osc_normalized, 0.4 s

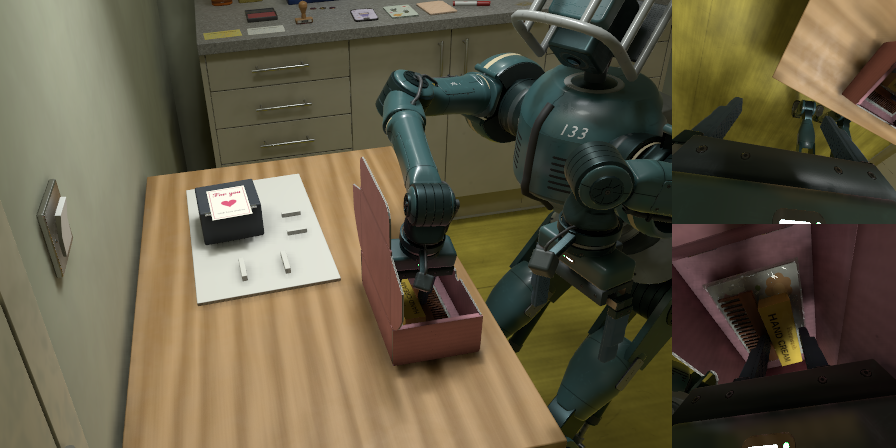R 462 82 39, 2 -23 -97, 96 -26 9, 41. L 404 378 181, 0 0 -100, 0 -100 0, 110. Base. Camera 940 852 760, -35 -77 -54, -89 44 -5

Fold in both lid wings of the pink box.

[-0.053, 0.013, 0.219, 0.000, 0.000, 0.000, 0.26, 0.000, 0.000, 0.000, 0.000, 0.000, 0.000, -1.00, 0.000, 0.000, 0.000]
